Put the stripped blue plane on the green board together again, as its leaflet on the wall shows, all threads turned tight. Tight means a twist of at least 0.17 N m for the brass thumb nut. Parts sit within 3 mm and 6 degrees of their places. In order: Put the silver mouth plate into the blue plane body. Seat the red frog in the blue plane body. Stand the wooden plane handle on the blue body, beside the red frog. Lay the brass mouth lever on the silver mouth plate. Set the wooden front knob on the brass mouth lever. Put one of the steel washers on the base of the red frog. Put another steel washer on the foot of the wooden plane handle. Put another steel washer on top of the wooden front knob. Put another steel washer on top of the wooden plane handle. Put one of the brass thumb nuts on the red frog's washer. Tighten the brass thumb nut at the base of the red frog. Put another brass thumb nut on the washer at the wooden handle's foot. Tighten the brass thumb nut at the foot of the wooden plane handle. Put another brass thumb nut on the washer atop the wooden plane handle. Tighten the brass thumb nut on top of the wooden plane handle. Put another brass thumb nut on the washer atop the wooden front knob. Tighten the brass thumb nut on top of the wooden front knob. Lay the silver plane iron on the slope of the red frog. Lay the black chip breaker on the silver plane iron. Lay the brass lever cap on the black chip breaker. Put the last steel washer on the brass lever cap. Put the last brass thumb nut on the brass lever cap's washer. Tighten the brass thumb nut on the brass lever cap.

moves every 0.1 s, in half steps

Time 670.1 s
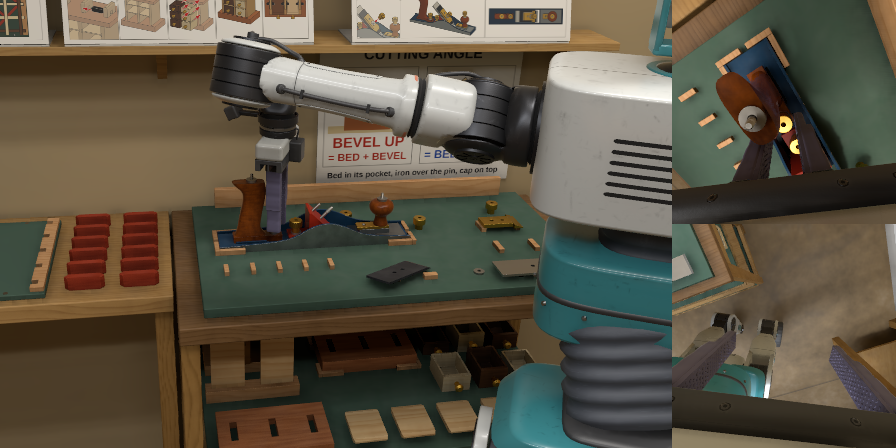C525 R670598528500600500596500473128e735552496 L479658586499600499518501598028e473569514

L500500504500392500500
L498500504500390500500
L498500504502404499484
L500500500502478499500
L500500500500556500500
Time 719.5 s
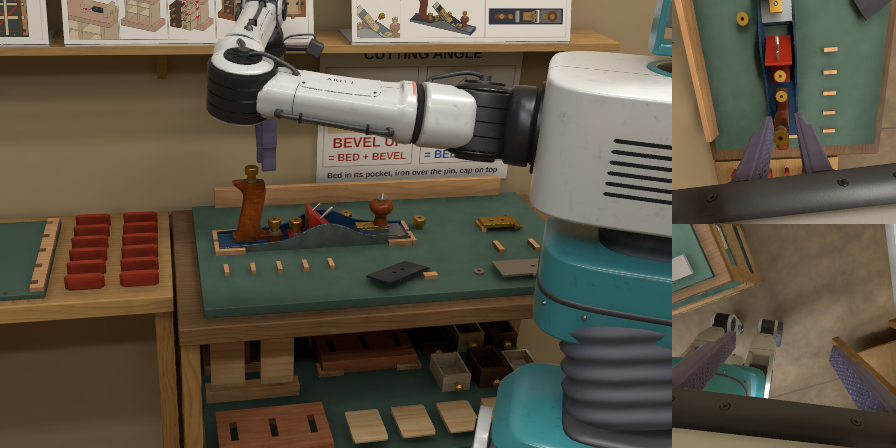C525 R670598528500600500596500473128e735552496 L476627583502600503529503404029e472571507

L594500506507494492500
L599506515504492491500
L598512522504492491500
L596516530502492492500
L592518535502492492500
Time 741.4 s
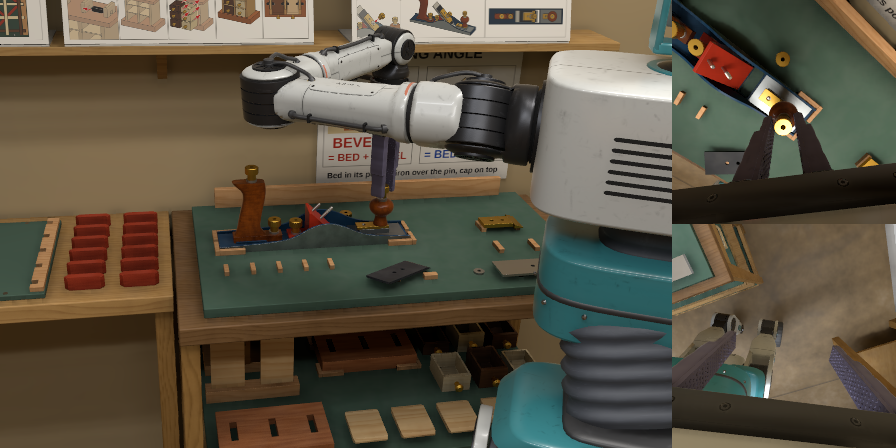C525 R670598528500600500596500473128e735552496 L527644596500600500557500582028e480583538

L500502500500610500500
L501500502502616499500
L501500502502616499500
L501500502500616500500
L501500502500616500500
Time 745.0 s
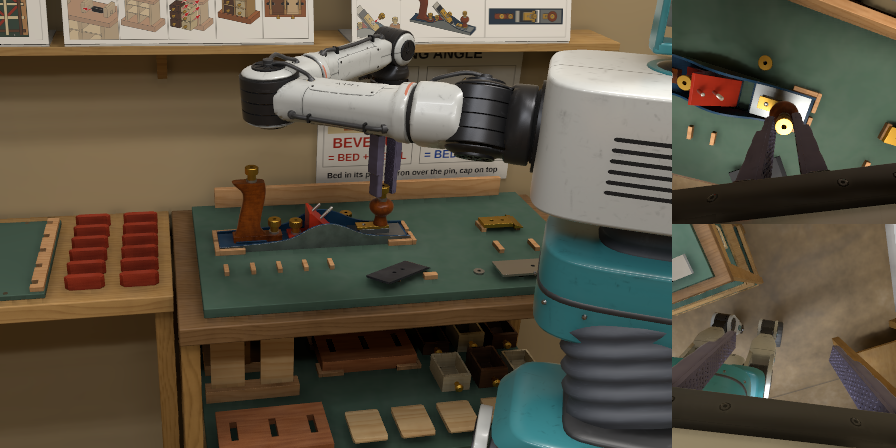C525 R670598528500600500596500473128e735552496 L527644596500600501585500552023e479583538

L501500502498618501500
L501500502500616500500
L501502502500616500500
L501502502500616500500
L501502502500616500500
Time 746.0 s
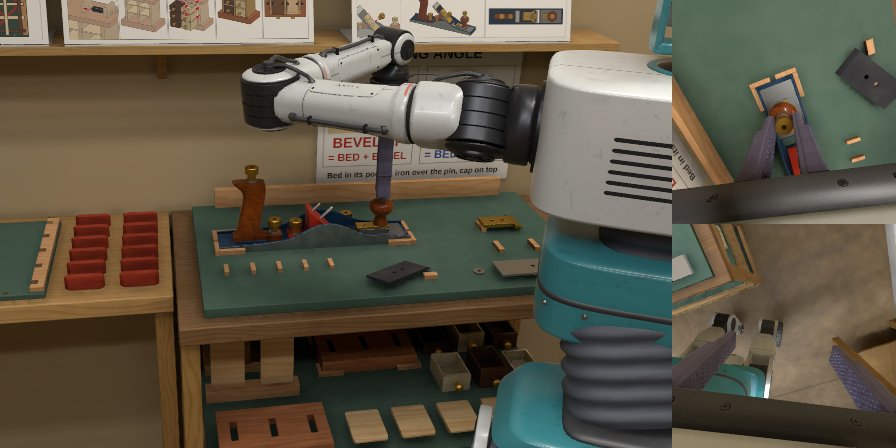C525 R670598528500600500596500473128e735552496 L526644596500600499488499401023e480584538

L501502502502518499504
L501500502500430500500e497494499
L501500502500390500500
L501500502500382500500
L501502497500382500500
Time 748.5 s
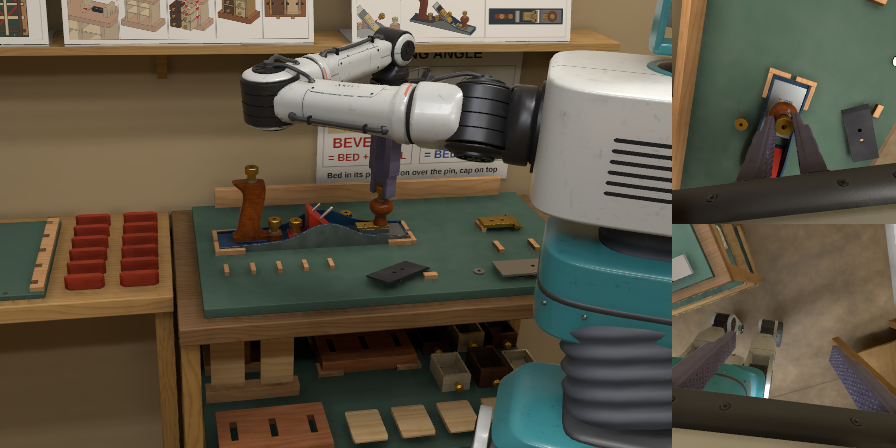C525 R670598528500600500596500473128e735552496 L526644596500600499553500415023e480583538

L501500502502618499500
L501500502500618500500
L501500502500600500510e498494501
L501500502500516500504
L501500502500430500500
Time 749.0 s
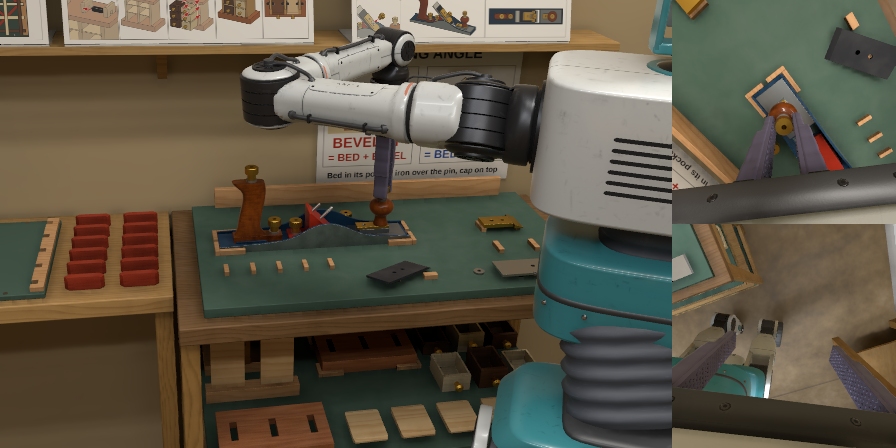C525 R670598528500600500596500473128e735552496 L526644596500600499476499403023e480583538

L501500502500390500500
L502502499500382500500
L501502497500382500500
L499500498500384500500
L498500501500384500500
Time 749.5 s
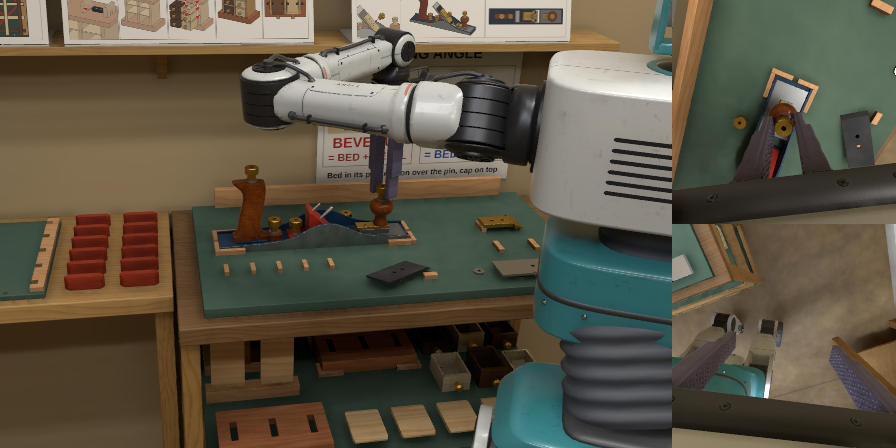C525 R670598528500600500596500473128e735552496 L527644596500600500575500433027e479583538

L500500500500382500500
L500500500500382500500
L500500500500384500500
L500500500499384498500
L500500500499384498500
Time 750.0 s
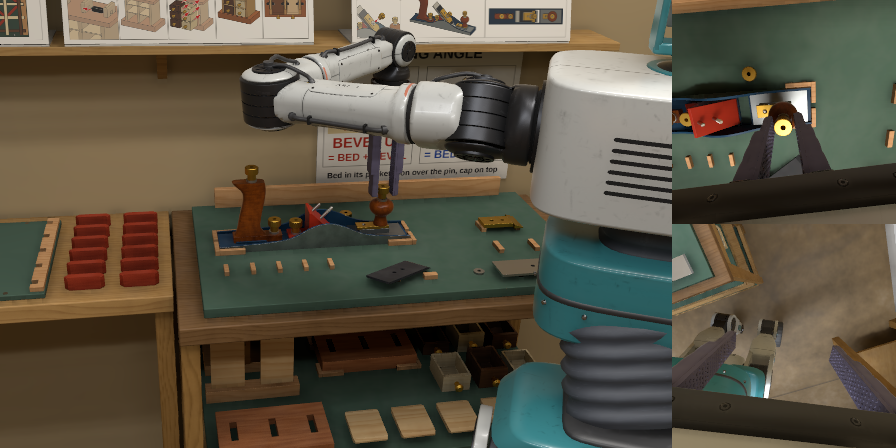C525 R670598528500600500596500473128e735552496 L527644596500600500592500538027e480583538

L500500500500384500500
L500500500500392500500e497494499
L500500500500434500500
L500500500500476500500
hold
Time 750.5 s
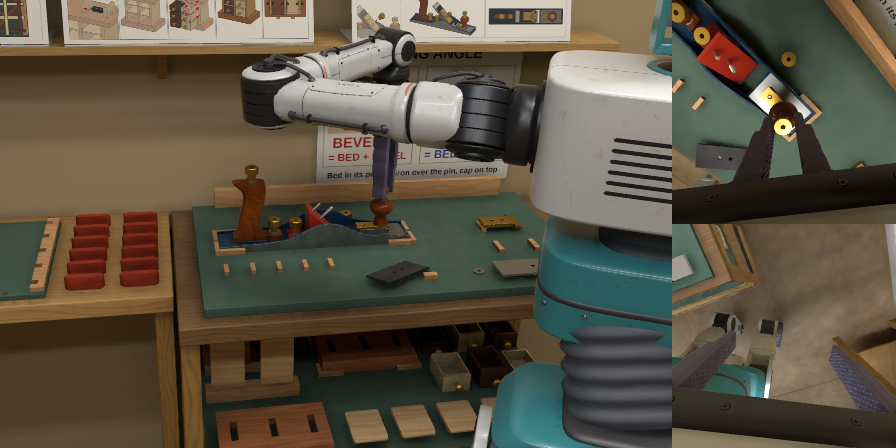C525 R670598528500600500596500473128e735552496 L527644596500600500541500591027e480583538

L500500500
L500498500500510500490
L500498500500550500500
L500498500500594500500
L499500498500614500500
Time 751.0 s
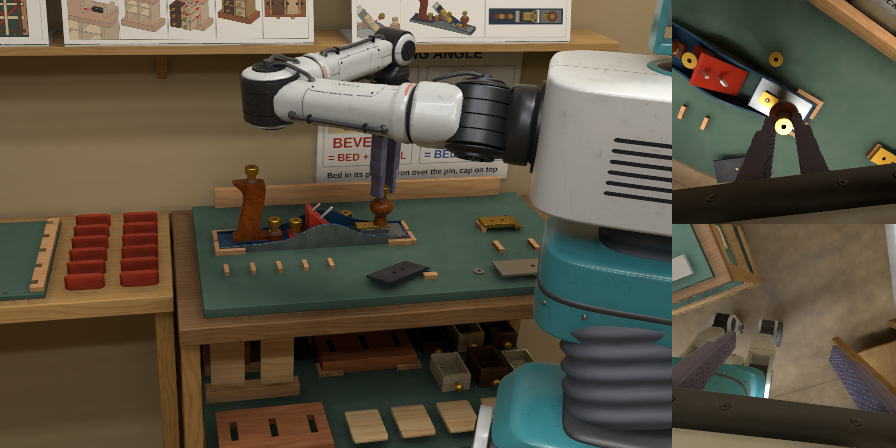C525 R670598528500600500596500473128e735552496 L527644596500600500572500569023e480583538

L501500502500616500500
L501500502500616500500
L501500502500616500494
L501500502500616500500
L501500502499618498500
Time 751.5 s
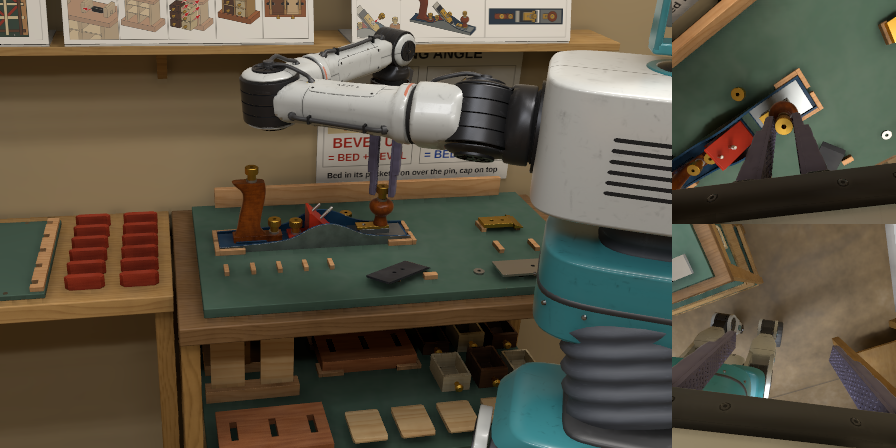C525 R670598528500600500596500473128e735552496 L526644596500600500594500466023e480583538

L501500502499618498500
L501500502502616499500
L501500502502616499500
L501500502501616497500
L503500501499616498500e499494503
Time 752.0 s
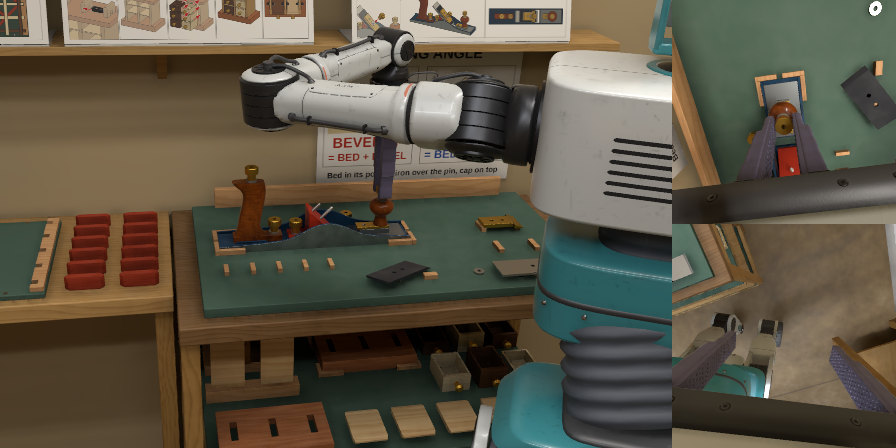C525 R670598528500600500596500473128e735552496 L526644596500600500511499401023e479584538

L503500501500600500510
L503500501500518500504
L503500501500430500500
L503500501500390500500
L501500502500382500500
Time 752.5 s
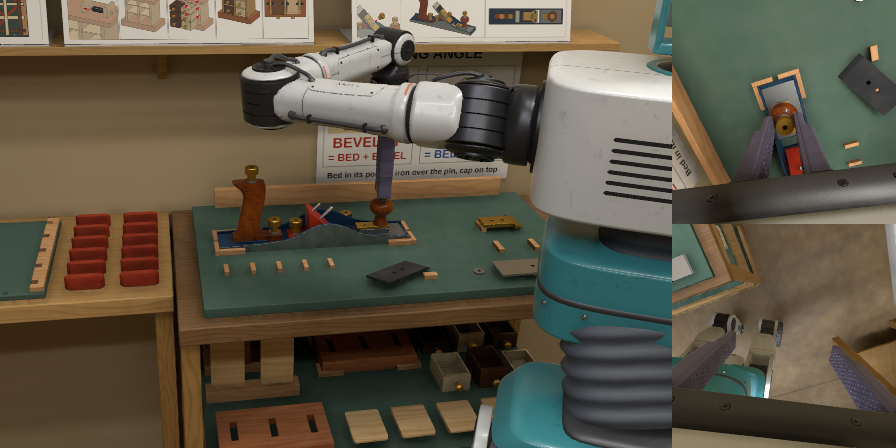C525 R670598528500600500596500473128e735552496 L527644597500600500517500401027e480583538

L499500498500382500500
L499500498500382500500
L500500500500384500500
L500500500500384500500
L500500500498384501500
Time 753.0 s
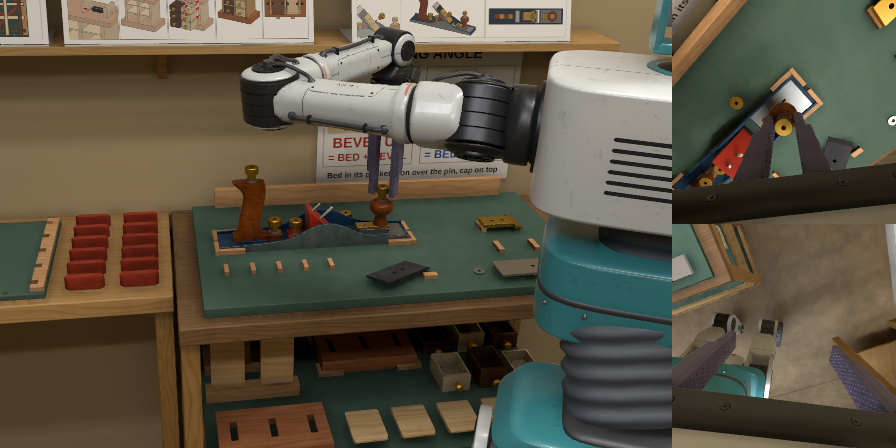C525 R670598528500600500596500473128e735552496 L527644596500600500596500472027e479583538

L498500501498384501500
L500500500500384500500
L500500500500382500500
L500500500500382500500
L500500500500400500490e498492501
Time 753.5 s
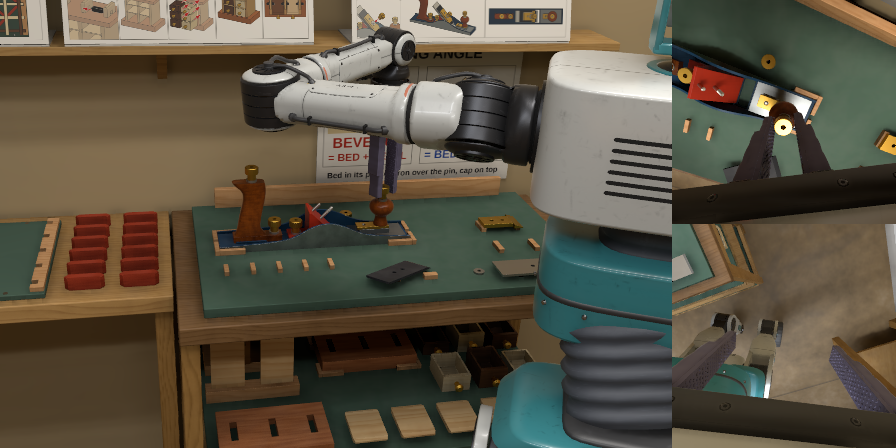C525 R670598528500600500596500473128e735552496 L527644596500600500566501575027e480584539

L500500500500484500500
L500500500502572499500
L500502500500610500500
L501500502500616500500
L501500502499616498500
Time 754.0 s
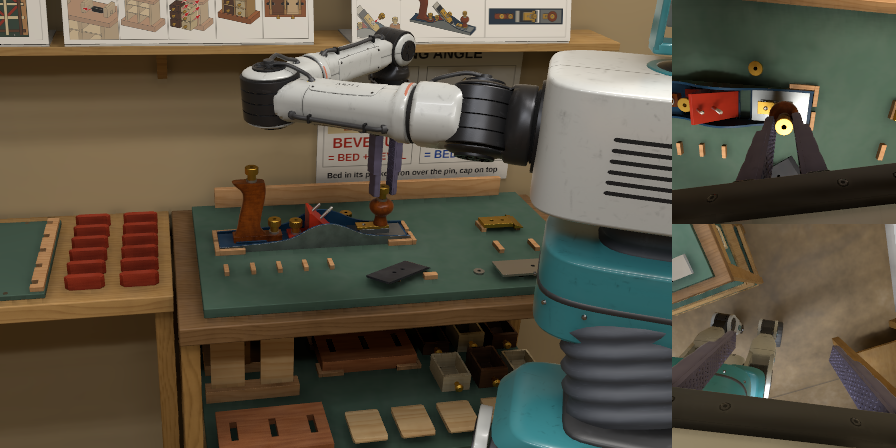C525 R670598528500600500596500473128e735552496 L526644596500600500595500532023e480583538

L501500502500616500494
L501500502502618499500
L501500502502618499500
L501500502500616500500
L501500502500616500500
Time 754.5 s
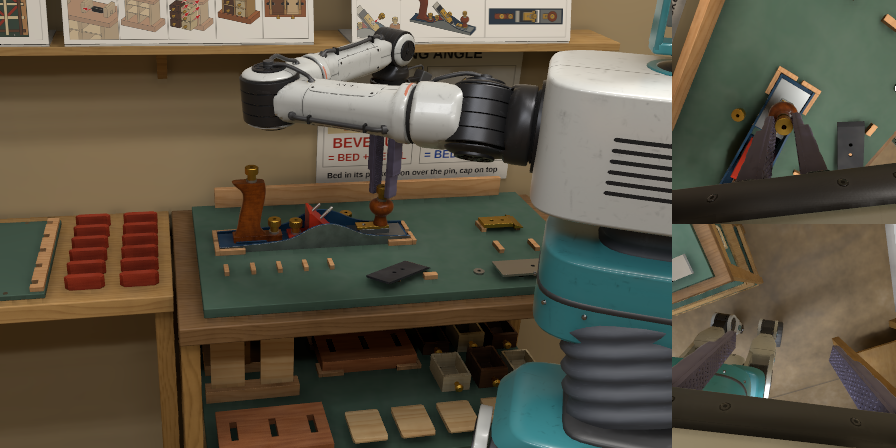C525 R670598528500600500596500473128e735552496 L527644596500600500570500429023e480583538

L501500502502616499500
L501500502501616497500
L501500502499616498500
L501500502500600500510
L501500502500518500504
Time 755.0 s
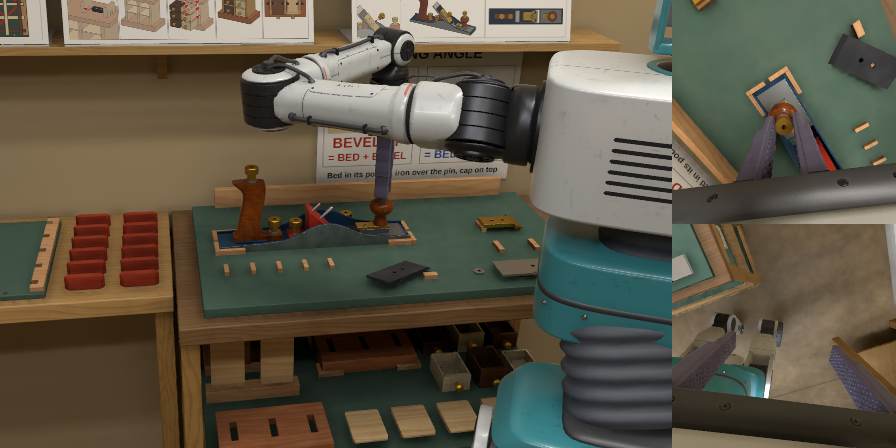C525 R670598528500600500596500473128e735552496 L527644596500600499472499404023e480584538

L501500502500430500500
L501500502500390500500
L501500502500382500500e498492501
L500502500500382500500
L499500498500382500500
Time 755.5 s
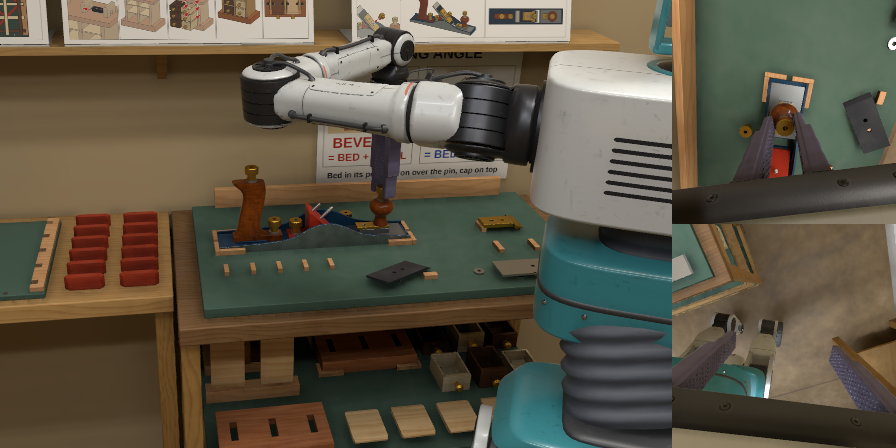C525 R670598528500600500596500473128e735552496 L527644597501600500558500419027e479583538

L499500498498382501500
L500500500498384501500
L500502500500384500500
L499500498500384500500
L499498498500384500500
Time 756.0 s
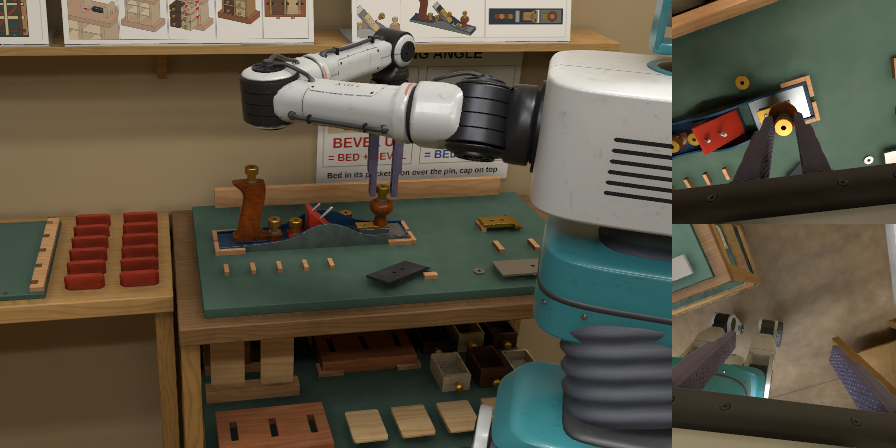C525 R670598528500600500596500473128e735552496 L527644596500600500599500517027e479583538

L500500500500384500500
L500502500500384500500
L500500500500390500500
L500500500500432500500
hold
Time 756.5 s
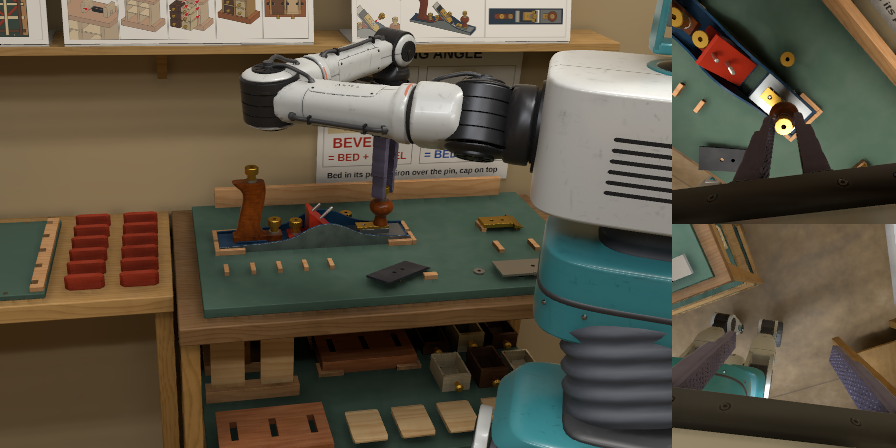C525 R670598528500600500596500473128e735552496 L527644596500600500543500590027e480583538

hold
L500500500500500500500
hold
hold
L501498502500550500490
L501498502500600500500
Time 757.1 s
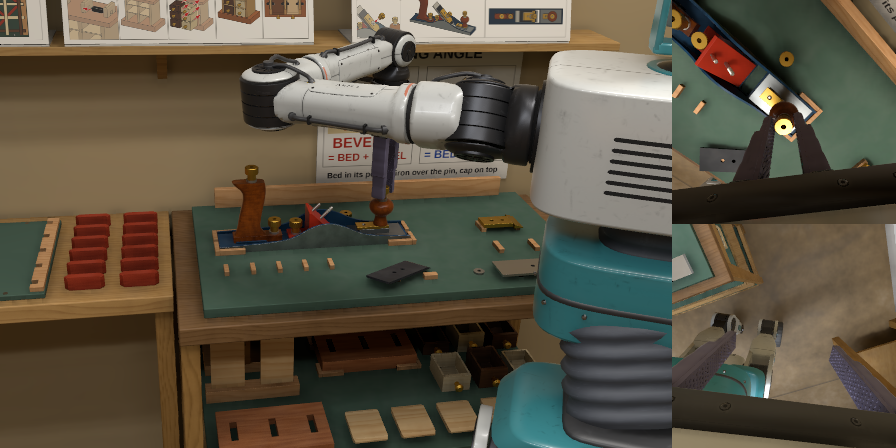C525 R670598528500600500596500473128e735552496 L527644596500600500555500583027e480583538

L500500500500616500500
L500500500500616500500
L501500502499616498500e498494501
L501500502499616498500
L501500502500616500500
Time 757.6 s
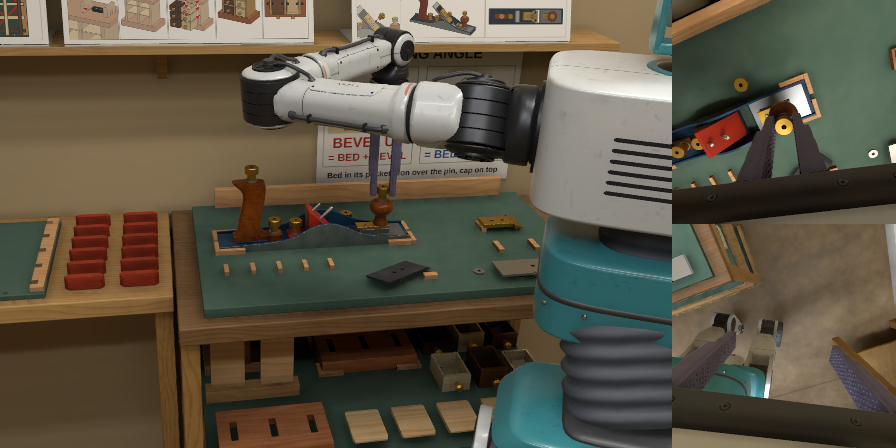C525 R670598528500600500596500473128e735552496 L527644596500600499599500488023e480583538

L501500502502616499500
L501500502502618499500
L501500502502618499500
L501500502500616500500
L501500502500616500500
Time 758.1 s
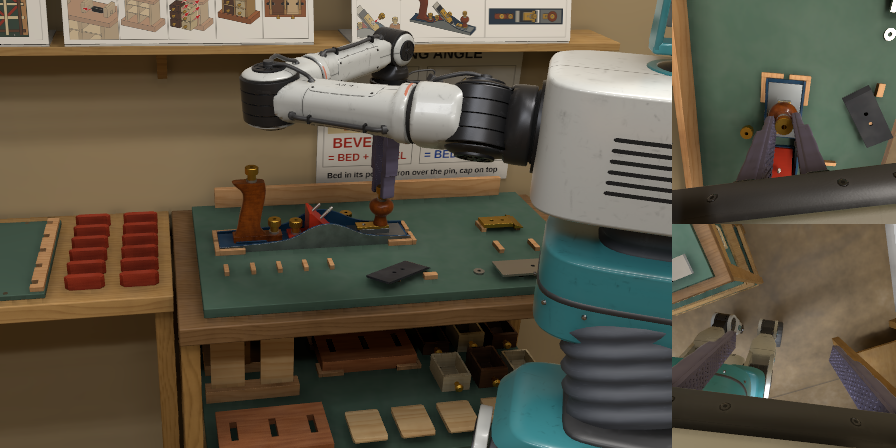C525 R670598528500600500596500473128e735552496 L527644596500600499532499405023e480583538

L501500502502616499500
L501500502502600499510
L501500502500518500505
L501500502500430500500
L501500502502390499500
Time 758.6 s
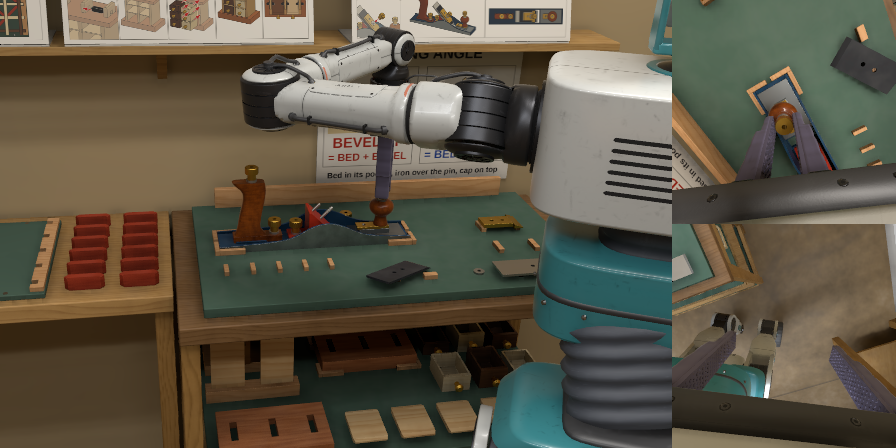C525 R670598528500600500596500473128e735552496 L527644596500600499495499400028e480584539

L500500500500382500500
L499500498500382500500e498492501
L500500500500384500500
L500500500500384500500
L499502498498398501484
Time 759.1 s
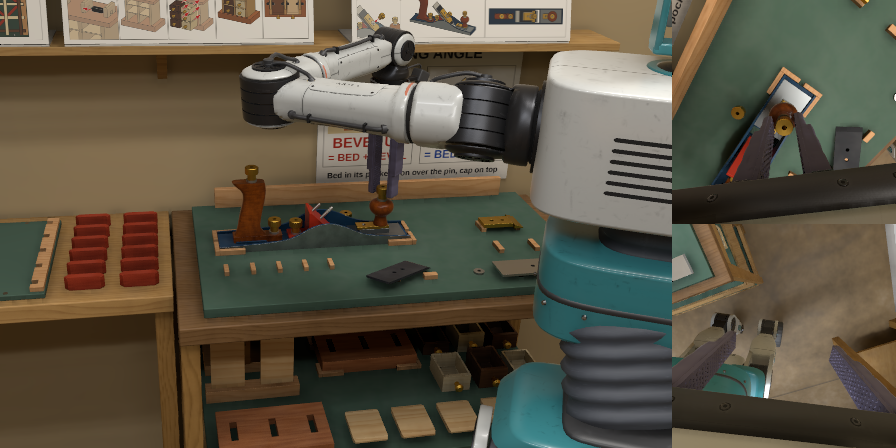C525 R670598528500600500596500473128e735552496 L527644596500600500588500452028e479583538

L500500500500478500500
L500500500500564500500
L500500500500602500500
L500500500500606500500
L500500500500606500500
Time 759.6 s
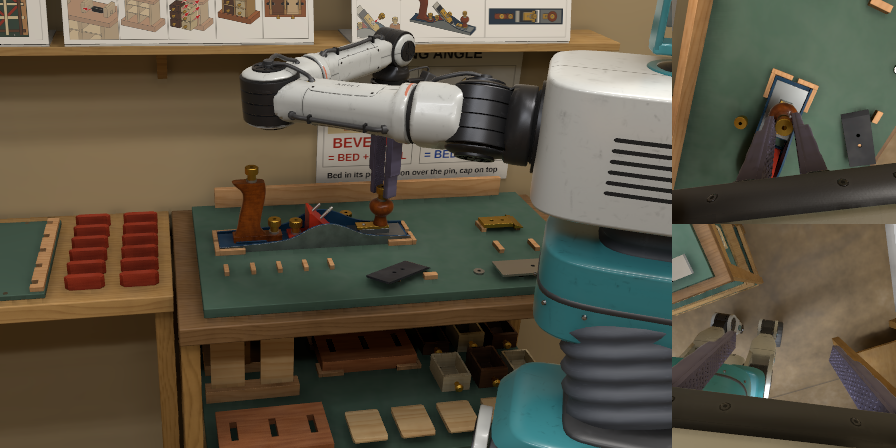C525 R670598528500600500596500473128e735552496 L527644596500600500558500419023e479583538

L500500500500608500500
L498500501500608500500
L498500501500602500500
L499500503500564500500
L501500502500524500500
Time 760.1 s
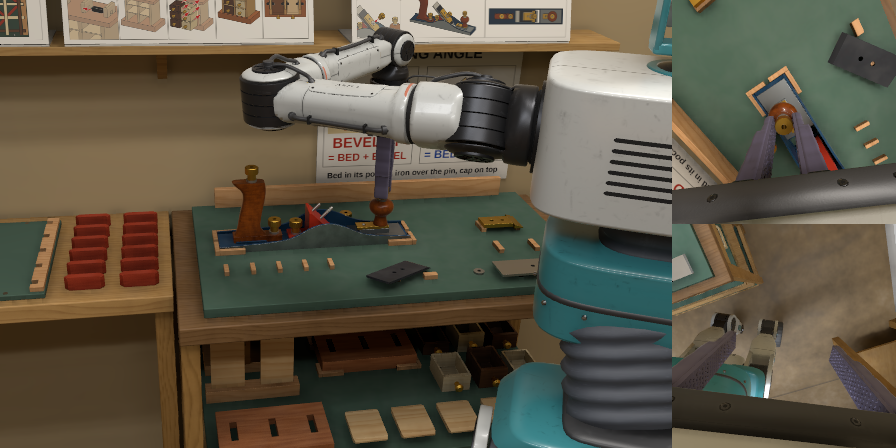C525 R670598528500600500596500473128e735552496 L527644596500600499475499403024e480583538

hold
hold
L501500502500516500500
L501500502500530500510
L499500503502522499504
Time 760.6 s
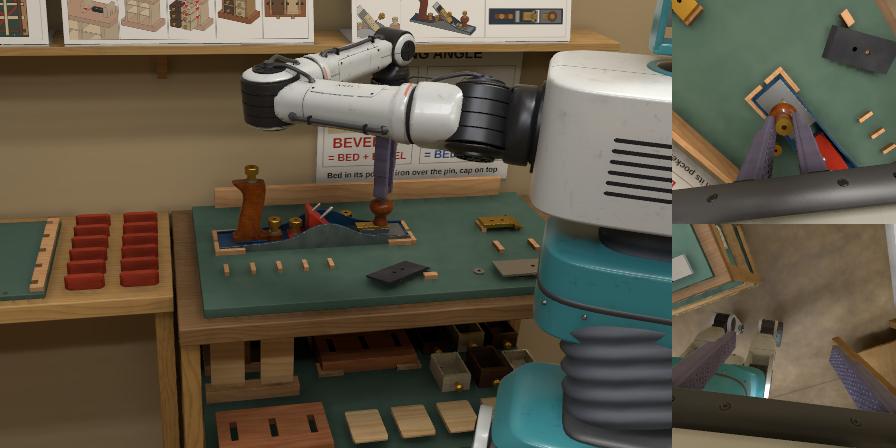C525 R670598528500600500596500473128e735552496 L527644596500600499462499407023e480583539

L499500503502504499500
L499500503500478500500
L500500500500454500500
L502500499500442500500
L500500500500436500500
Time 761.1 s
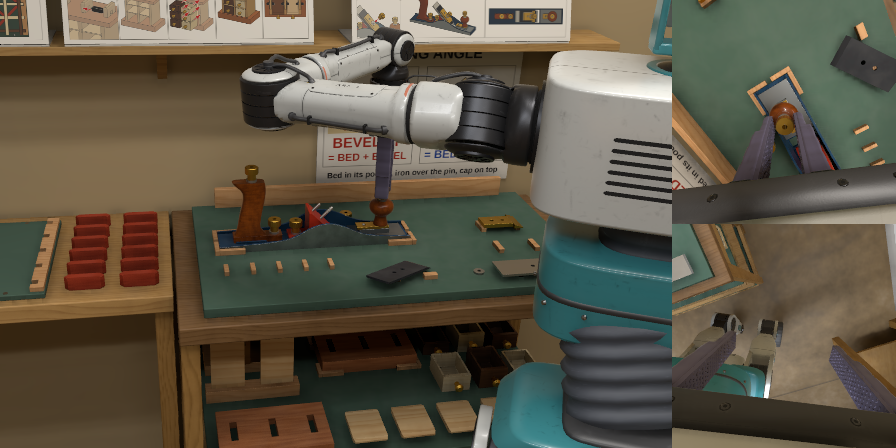C525 R670598528500600500596500473128e735552496 L527644596500600500488500401027e480583538

L500500500500418500500
L500500500500396500500
L500500500500386500500e498492501
L500500500498384501500
L500500500500382500500
